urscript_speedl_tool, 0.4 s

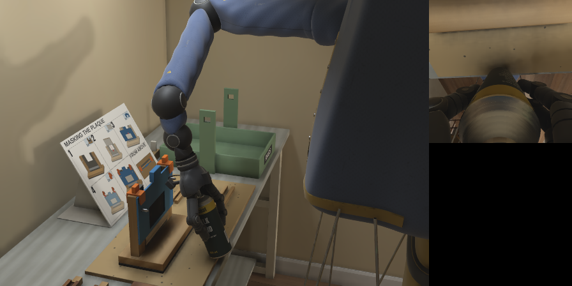R -5 741 1244, 34 93 -15, 41 0 91, 59, tips 0 -44 177, 15 38 178, -15 38 178. Camera 843, 0 37 93, 100 -1 0

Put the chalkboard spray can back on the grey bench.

speedl(in_tool([-0.007, 0.001, -0.019, 0.00, 0.00, 0.00]), a=5)
rq_move(182)
set_thumb([0.000, 0.000, 0.000])
set_index([0.000, 0.000, 0.000])
set_middle([0.000, 0.006, 0.000])
